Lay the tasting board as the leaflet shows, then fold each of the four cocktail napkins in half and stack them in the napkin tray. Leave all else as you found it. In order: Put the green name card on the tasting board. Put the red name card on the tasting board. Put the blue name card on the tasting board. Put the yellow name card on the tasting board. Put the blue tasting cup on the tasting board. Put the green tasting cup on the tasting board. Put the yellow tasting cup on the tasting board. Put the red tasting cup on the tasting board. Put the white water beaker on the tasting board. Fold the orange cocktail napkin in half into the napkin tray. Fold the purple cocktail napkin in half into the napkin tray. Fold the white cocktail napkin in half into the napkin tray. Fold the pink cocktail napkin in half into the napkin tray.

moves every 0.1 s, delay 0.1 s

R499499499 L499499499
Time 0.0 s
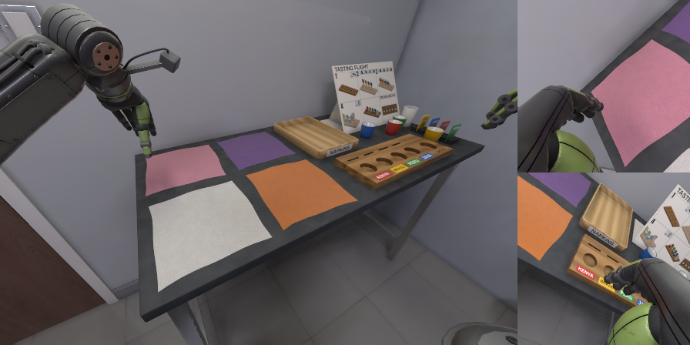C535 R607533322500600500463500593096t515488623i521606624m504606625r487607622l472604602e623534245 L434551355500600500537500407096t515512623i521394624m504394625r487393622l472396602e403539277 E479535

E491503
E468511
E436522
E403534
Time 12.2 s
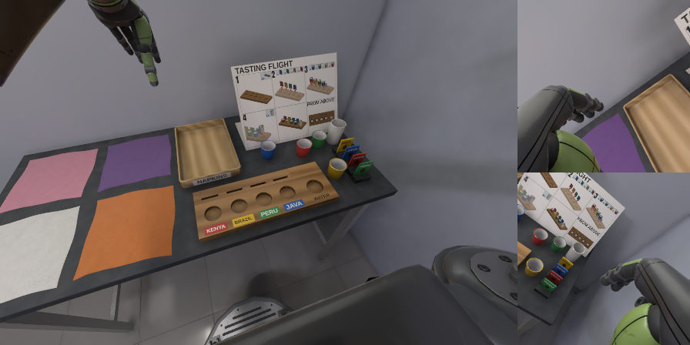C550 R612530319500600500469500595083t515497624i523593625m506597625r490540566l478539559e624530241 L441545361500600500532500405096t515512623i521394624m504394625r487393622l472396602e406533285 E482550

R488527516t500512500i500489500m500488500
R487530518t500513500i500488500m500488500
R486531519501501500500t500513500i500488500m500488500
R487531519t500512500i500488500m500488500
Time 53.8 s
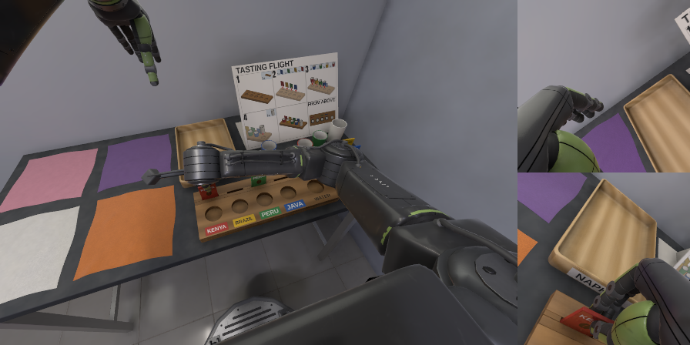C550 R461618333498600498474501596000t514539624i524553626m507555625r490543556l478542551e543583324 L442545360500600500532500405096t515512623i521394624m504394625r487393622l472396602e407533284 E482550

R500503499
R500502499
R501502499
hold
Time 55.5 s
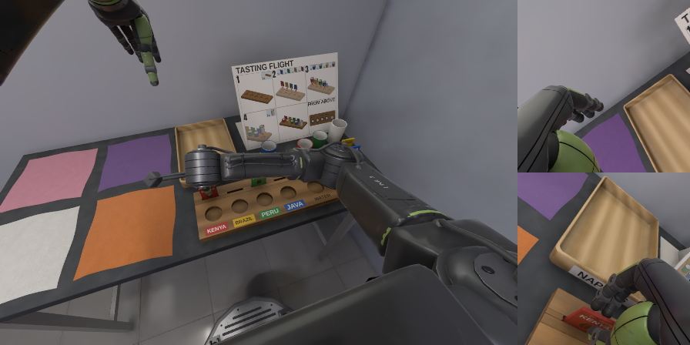C550 R461620333498600498474501596015t515532624i524562626m507561625r490541560l478541554e544584323 L442545360500600500532500405096t515512623i521394624m504394625r487393622l472396602e407533284 E482550

Rt500501500l500500503
Rl500500502
R501494499r500500502
R501484499
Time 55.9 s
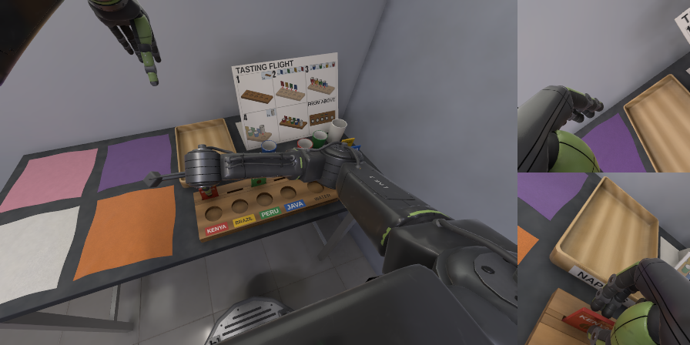C550 R461619333498600498474501596014t515533624i524561626m507561625r490541564l478540558e543583323 L442545360500600500532500405096t515512623i521394624m504394625r487393622l472396602e407533284 E482550

R503475500r500499501l501500501
R507470501r500499501
R516474505
R527485509l500499501e526490504
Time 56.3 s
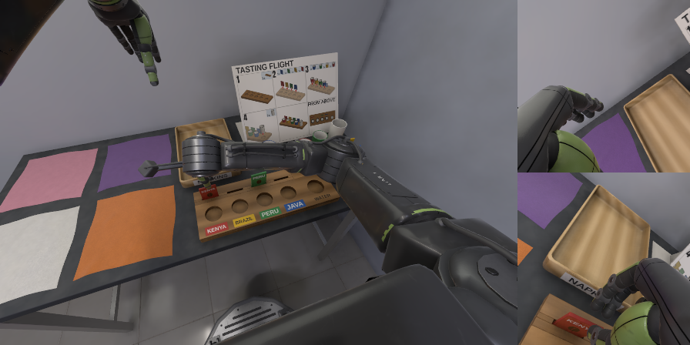C550 R463609334498600499474501596014t515533624i524561626m507561625r490540566l479540559e546579325 L442545360500600500532500405096t515512623i521394624m504394625r487393622l472396602e407533284 E482550

R536494512
R540497513
R541499512500500499500
R540499513
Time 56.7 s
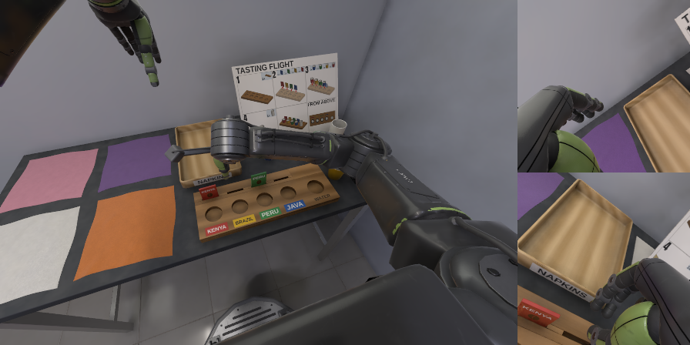C550 R479607340498600499474501596014t515533624i524561626m507561625r490540566l478539560e563577325 L442545360500600500532500405096t515512623i521394624m504394625r487393622l472396602e407533284 E482550

R540499513
R540499513e542493489
R540499513e540491487
R540498513e538493484
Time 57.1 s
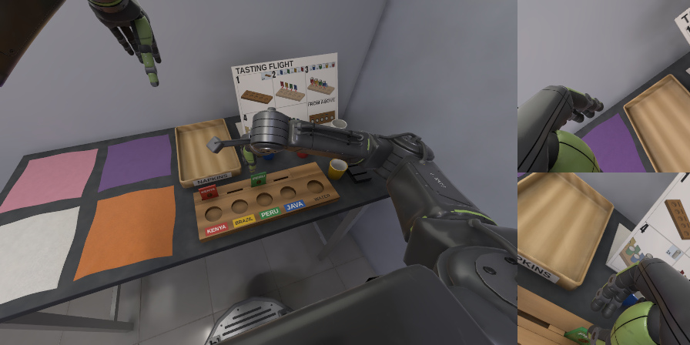C550 R496607346498600499474501596014t515533624i524561626m507561625r490540566l478539560e581575320 L442545360500600500532500405096t515512623i521394624m504394625r487393622l472396602e407533284 E482550

R540498513501501500500e537492482
R540499513e535490481
R539499513500500499500e533490480
R539498513e530489479
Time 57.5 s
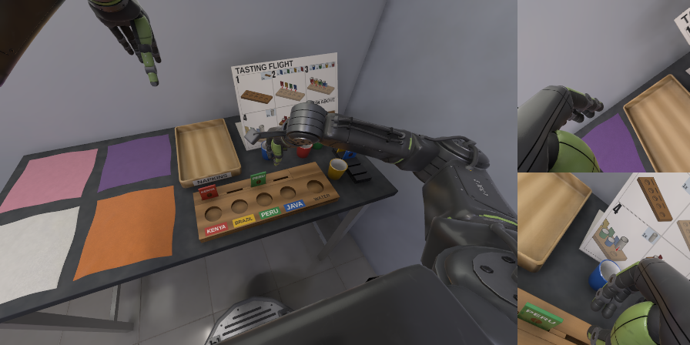C550 R514606352499600499474500597014t515533624i524561626m507561625r490540566l478539560e597570311 L442545361500600500532500405096t515512623i521394624m504394625r487393622l472396602e407533284 E482550

R539498513e528488478
R540499513
R539499513
R539498512
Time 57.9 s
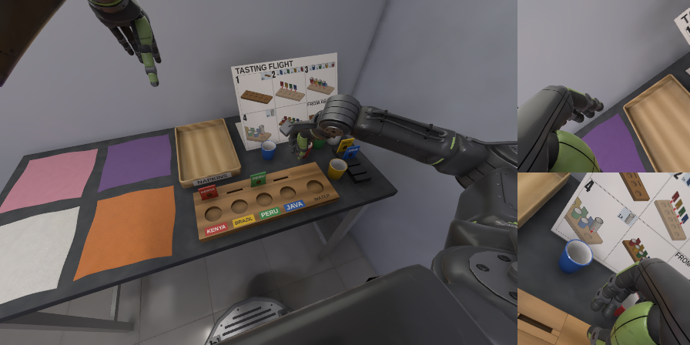C550 R532607359499600499474501597014t515533624i524561626m507561625r490540566l478539560e609565301 L442545361500600500532500405096t515512623i521394624m504394625r487393622l472396602e406533284 E482550

R539498512501501499500
R540498513
R539499513
R539498513
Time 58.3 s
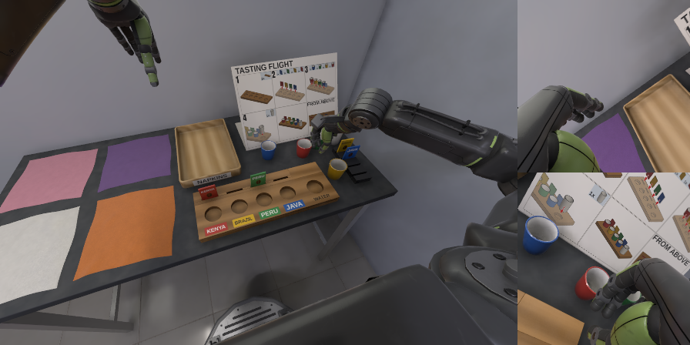C550 R549606365500600500475500597014t515533624i524561626m507561625r490540566l478539560e616560292 L442545361500600500532500405096t515512623i521394624m504394625r487393622l472396602e406533284 E482550

R539498512
R540498512
R538500512
R536504512
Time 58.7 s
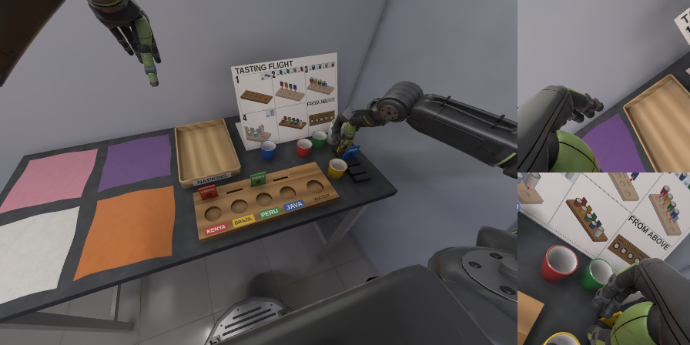C550 R567606372500600500475500597014t515533624i524561626m507561625r490540566l478539560e620556286 L442545361500600500532500405096t515512623i521394624m504394625r487393622l472396602e406533284 E482550

R531509511
R523514509
R517516507
R511513505500500499500
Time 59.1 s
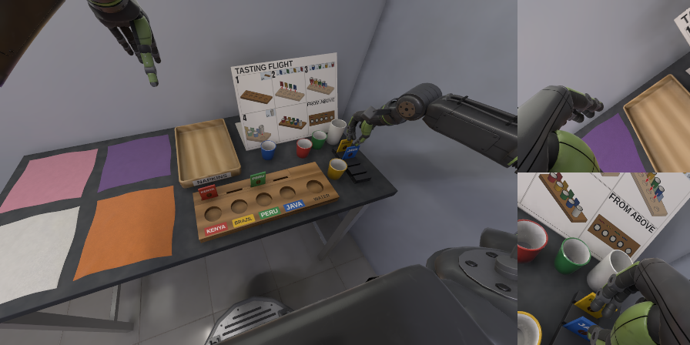C550 R580612377500600500475500597014t515533624i524561626m507561625r490540566l478539560e620556285 L442545361500600500532500405096t515512623i521394624m504394625r487393622l472396602e406533284 E482550

R506508502
hold
R500499498
hold
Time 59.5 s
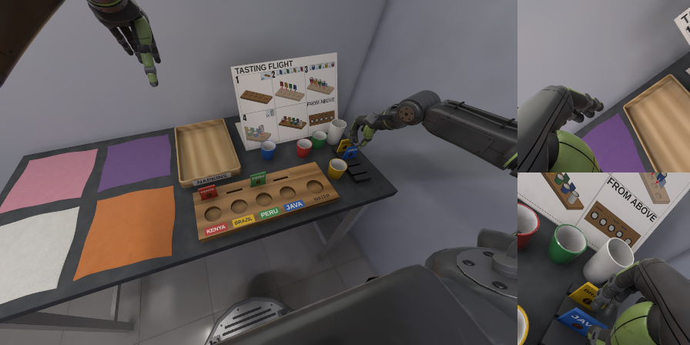C550 R582615378500600500475500597014t515533624i524561626m507561625r490540566l478539560e620557285 L441545361500600500532500405096t515512623i521394624m504394625r487393622l472396602e406533284 E482550

hold
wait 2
R498498499
hold
R498498499
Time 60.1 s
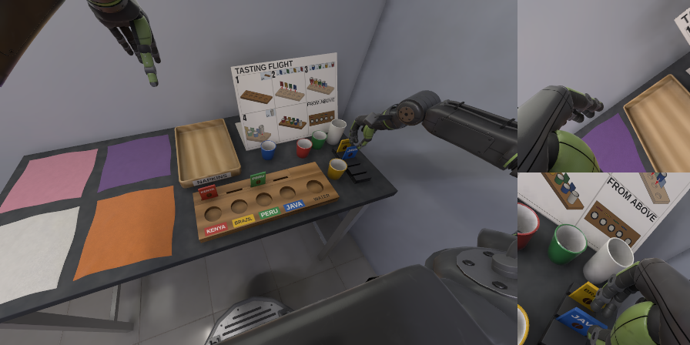C550 R582615378500600500475500597014t515533624i524561626m507561625r490540566l478539560e620557285 L441545361500600500532500405096t515512623i521394624m504394625r487393622l472396602e406533284 E482550

hold
hold
R499500498
R499503498
R500505499
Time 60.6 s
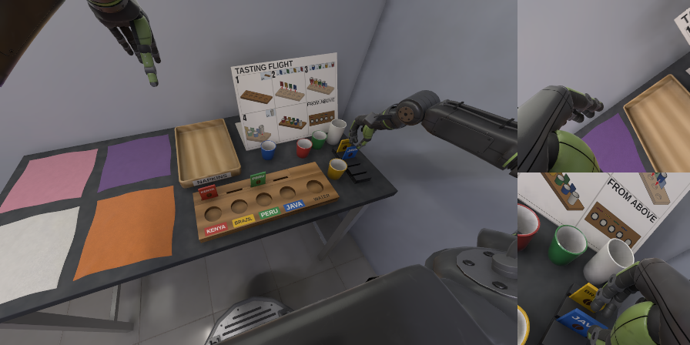C550 R582616378500600500475500597014t515533624i524561626m507561625r490540566l478539560e620557285 L442545361500600500532500405096t515512623i521394624m504394625r487393622l472396602e406533284 E482550

R499506499
R499506499
R499506499
R500506499
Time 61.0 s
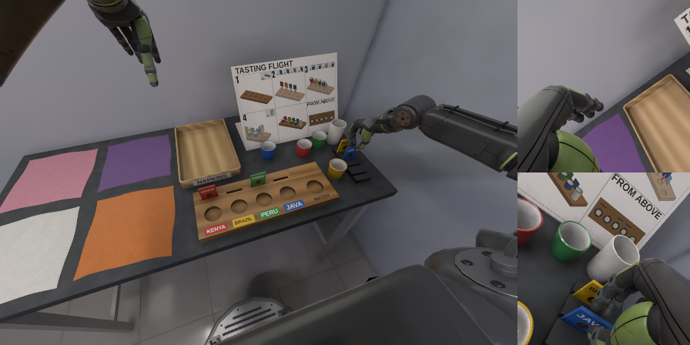C550 R582619378500600500475500597014t515533624i524561626m507561625r490540566l478539560e619558286 L442545361500600500532500405096t515512623i521394624m504394625r487393622l472396602e406533284 E482550

R500505499
R500503499
R499501498
R499500498
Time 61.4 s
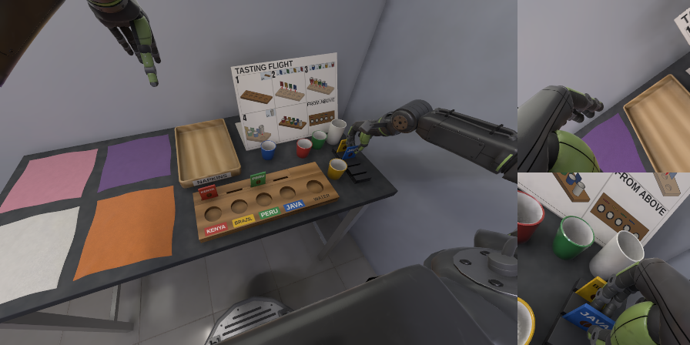C550 R582621378500600500475500597014t515533624i524561626m507561625r490540566l478539560e619559286 L442545361500600500532500405096t515512623i521394624m504394625r487393622l472396602e406533284 E482550

hold
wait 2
Rt500505500i500494500m500495500
hold
Rt500505500i500493499m500495500
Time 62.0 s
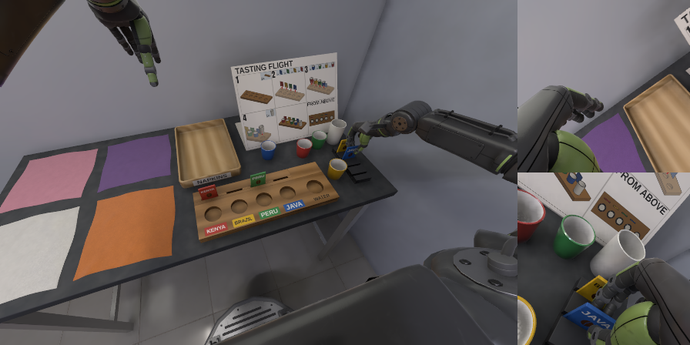C550 R582622378500600500475500597009t515535625i524559626m507559625r490540566l478539560e619559286 L441545361500600500532500405096t515512623i521394624m504394625r487393622l472396602e406533284 E482550

Rt500505500i500493499m500495500
Rt500503500m500495500
Rt500502500i499499500m500499500
Rt501509497i498497498m499498498r500500499l501500499
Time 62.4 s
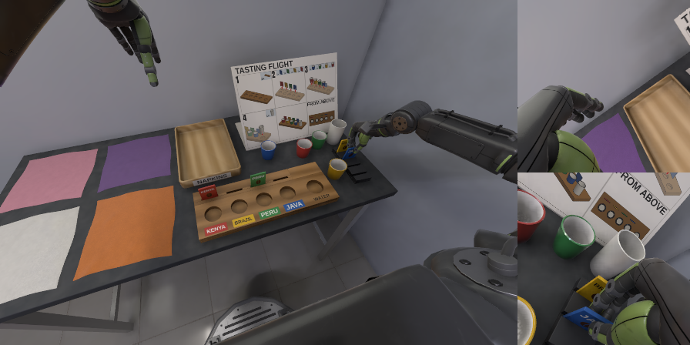C550 R582622378500600500475500597002t515537625i525553626m507554626r490540566l478539560e619559286 L441545361500600500532500405096t515512623i521394624m504394625r487393622l472396602e406533284 E482550

Rt502516494i498494497m499496497r500500497l501500497
Rt502519492i498491496m499493496
Rt502517493m500492496r500500497l501500497
R499498499i497490496r500500497l501500497
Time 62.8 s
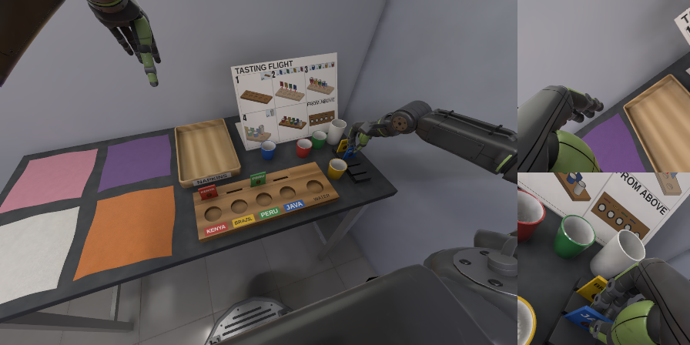C550 R582622378500600500475500597000t515539624i524554625m506555625r490540563l479539557e619559286 L441545361500600500532500405096t515512623i521394624m504394625r487393622l472396602e406533284 E482550

Rr500500497
R499498500r500500497l500500498
Rr500500497l500500498
hold
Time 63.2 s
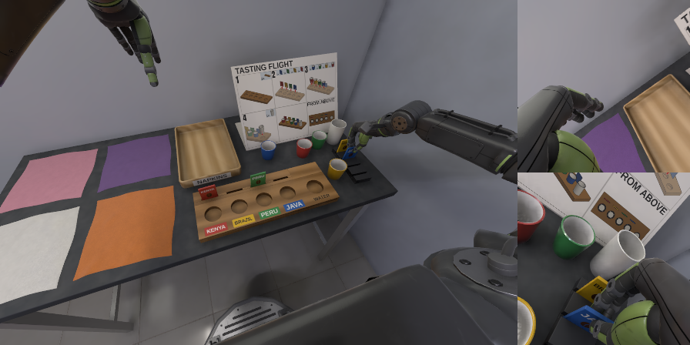C550 R582622378500600500475500597000t515539624i523554625m507555625r490540560l479539554e619559286 L442545361500600500532500405096t515512623i521394624m504394625r487393622l472396602e406533284 E482550

Rr500501498l500501498
hold
hold
R499493499r499501499l500501499
R499488499
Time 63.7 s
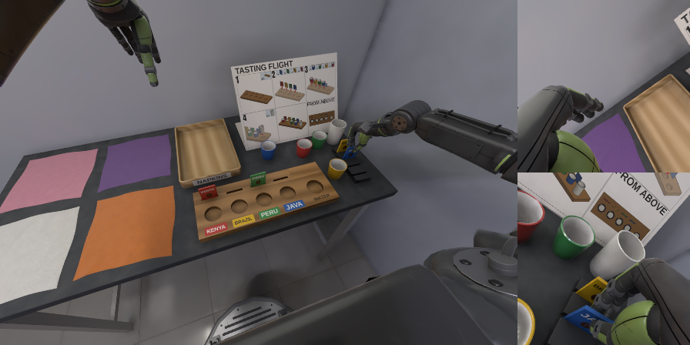C550 R582621378500600500475501597000t515539624i523554625m507555625r491541557l479540552e619559286 L442545361500600500532500405096t515512623i521394624m504394625r487393622l472396602e406533284 E482550

R499482499
R500479498r500501499l500501499
R500477498
R500477497
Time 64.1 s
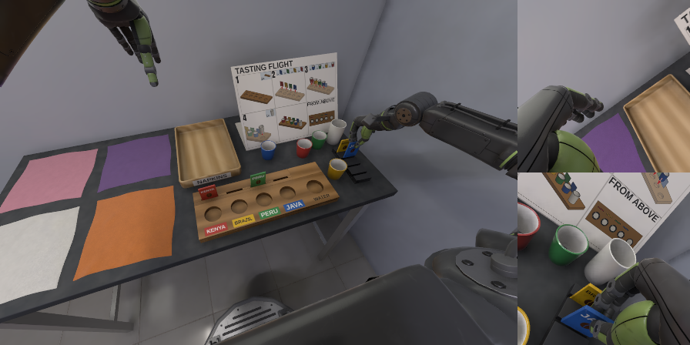C550 R582614378500600500475500597000t515539624i523554625m507555625r490542556l478541551e620557285 L442545361500600500532500405096t515512623i521394624m504394625r487393622l472396602e406533284 E482550

R499477497
R499478497
R499480498
R500484498
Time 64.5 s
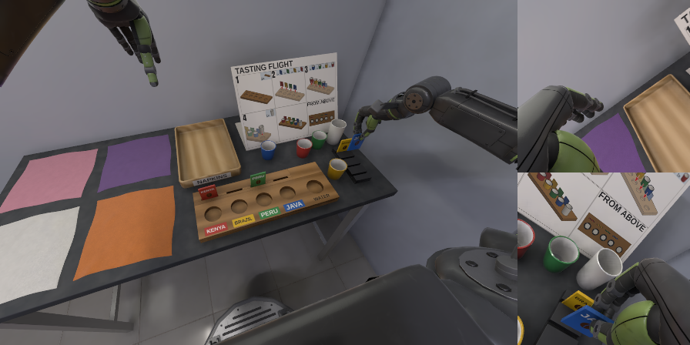C550 R582605378500600500475500597000t515539624i523554625m507555625r490542556l478542551e620555285 L441545361500600500532500405096t515512623i521394624m504394625r487393622l472396602e406533284 E482550

R500487498
R500490498
R499494498
hold
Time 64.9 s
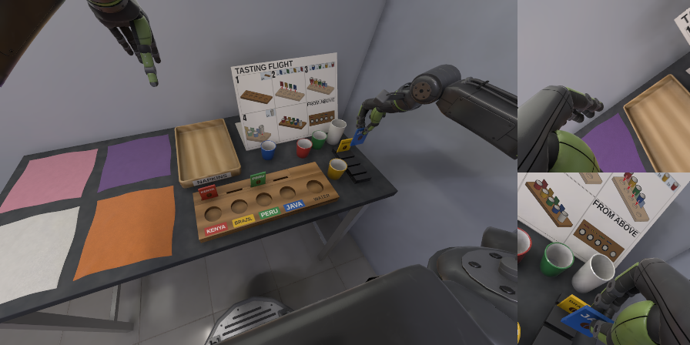C550 R582600378500600500475500597000t515539624i523554625m507555625r490542556l478542551e620555285 L441545361500600500532500405096t515512623i521394624m504394625r487393622l472396602e406533284 E482550

hold
Rt501516494i499491497m498491496r500501500
R498499498
R491499496
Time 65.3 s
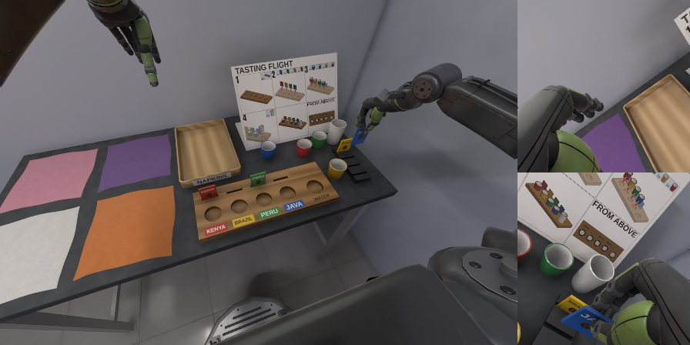C550 R582600377500600500475500597000t515539624i524554626m506554625r490543556l478542551e620555285 L442545361500600500532500405096t515512623i521394624m504394625r487393622l472396602e406533284 E482550

R483499492
R473499489
R466500486500499500500
R463500485
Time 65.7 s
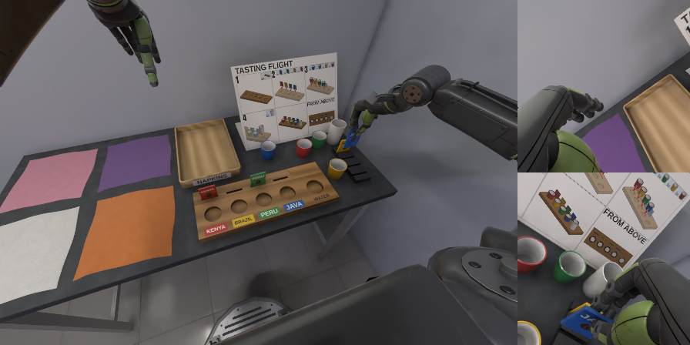C550 R571600373500600500475500597000t514539624i525553626m505554625r490543556l478542551e620556286 L441545361500600500532500405096t515512623i521394624m504394625r487393622l472396602e406533284 E482550

R463500485500499500500
R464500486e494503512
R464501486500499500500e493505512
R464500486e491509514
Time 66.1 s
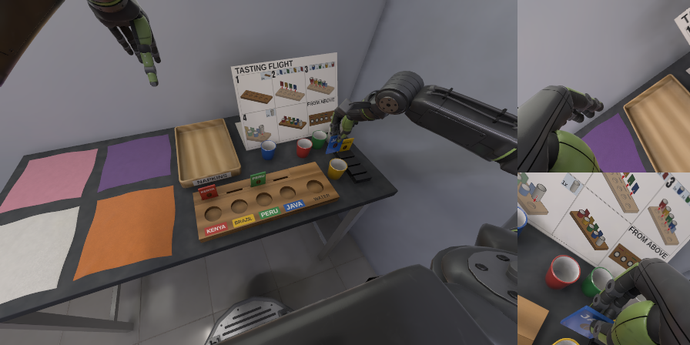C550 R555601367501600500474500596000t514539624i525553626m505554625r490543556l478542551e617558291 L442545361500600500532500405096t515512623i521394624m504394625r487393622l472396602e406533284 E482550

R464501485e489510516
R463500485500499500500e488509517
R463499485
R464500485500499500500
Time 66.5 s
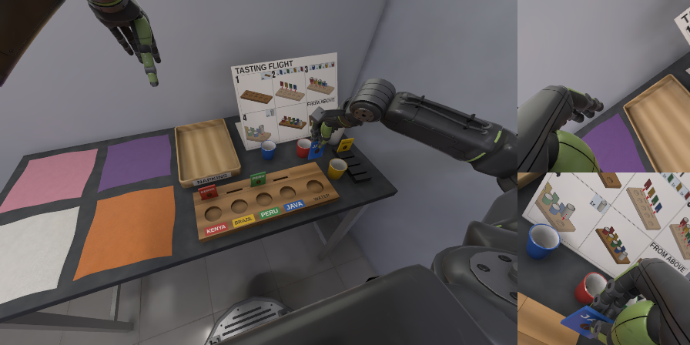C550 R539602361501600500473500596000t514539624i525553626m505554625r490543556l478542551e612562298 L442545361500600500532500405096t515512623i521394624m504394625r487393622l472396602e406533284 E482550

R464500485
R463500485500499500500
R465501486
R469506487500499501500
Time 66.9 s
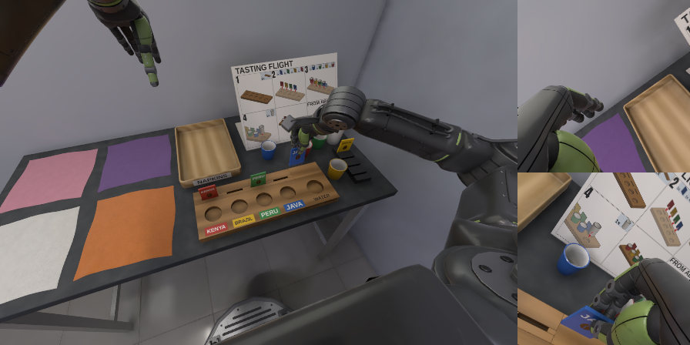C550 R524603355501600500471500596000t514539624i525553626m505554625r490543556l478542551e603567307 L442545361500600500532500405096t515512623i521394624m504394625r487393622l472396602e406533284 E482550

R475511489500499500500
R485517493500499500500
R494521497
R499519498
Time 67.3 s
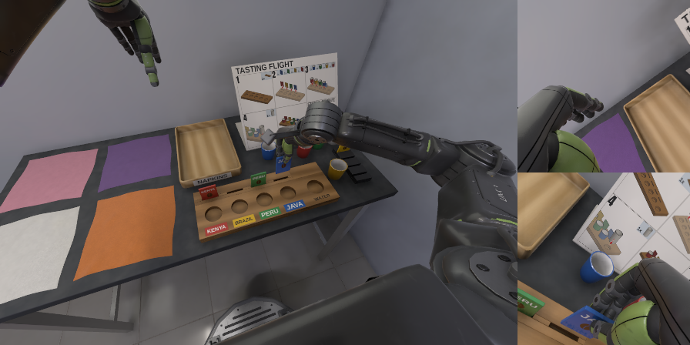C550 R517610352500600500470500595000t514539624i525553626m505554625r490543556l478542551e598572309 L442545361500600500532500405096t515512623i521394624m504394625r487393622l472396602e407533284 E482550

R500513498
R500506499
hold
hold
